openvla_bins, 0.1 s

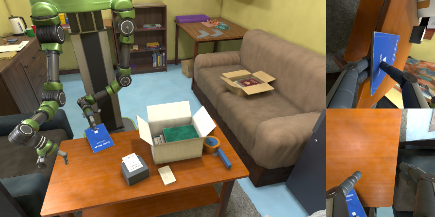R -547 285 1032, 2 82 57, -96 18 -22, 86, tips 0 -53 146, 12 50 147, -12 50 147. L -467 140 1396, 42 89 -17, 33 -32 -89, 0, tips 0 5 143, 12 -11 146, -12 -11 146. Base. Camera 956, -2 -82 -58

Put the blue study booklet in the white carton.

128 128 128 128 128 128 174 128 128 128 128 128 128 128 128 128 132 119 113 128 128 128 0 128 128 128 128 128 128 128 128 128 128 128 128
